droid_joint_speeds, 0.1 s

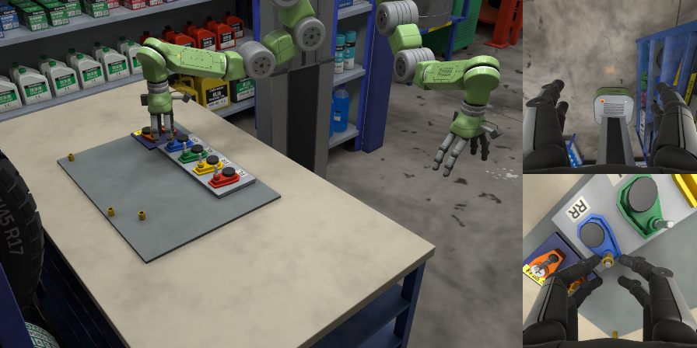R joints 98 -29 85 53 126 139 56, 29 -574 76, 0 0 -100, 89 -46 0, 25, tips 19 -21 146, 18 21 147, -18 20 147, -18 -20 146. L joints -15 39 2 72 119 149 -136, 601 57 76, 0 0 -100, 0 -100 0, 126, tips 18 74 147, 18 -74 147, -18 -74 147, -18 74 147. Torso joints 749. Base. Camera 1335 -1005 826, -72 42 -55, 51 86 -1

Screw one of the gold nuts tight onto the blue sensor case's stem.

[-0.10, -0.03, -0.02, 0.05, 0.05, -0.05, -2.07, 0.80, 0.000, 0.000, 0.000, 0.000, 0.000, 0.000, 0.000, 0.000, 0.000, 0.000, 0.000, 0.000, 0.00, 0.00, -0.02, 0.00, 0.04, -0.04, 0.03, 0.00, 0.000, 0.000, 0.000, 0.000, 0.000, 0.000, 0.000, 0.000, 0.000, 0.000, 0.000, 0.000, 0.007, 0.000, 0.000, 0.00]
